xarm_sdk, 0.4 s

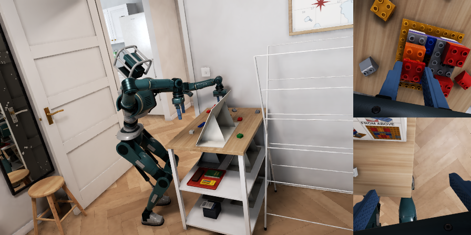R 409 -255 997, 0 0 -100, 0 -100 0, 110. L 624 347 852, 1 0 -100, -98 21 -1, 31. Base. Camera 784 -1794 1531, -24 91 -33, 97 20 -17
right.set_servo_cartesian([409.3, -254.8, 997.4, -180.0, -0.1, -0.1])
right.set_gripper_position(850)
left.set_servo_cartesian([623.7, 347.2, 852.2, -179.6, 0.3, -101.9])
left.set_gripper_position(237)
base.move(0.0, 0.0, 0.0)

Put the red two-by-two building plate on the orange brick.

left.set_servo_cartesian([625.3, 346.0, 851.2, -179.9, 1.0, -101.9])
left.set_gripper_position(0)
base.move(-0.1, -0.2, 0.0)
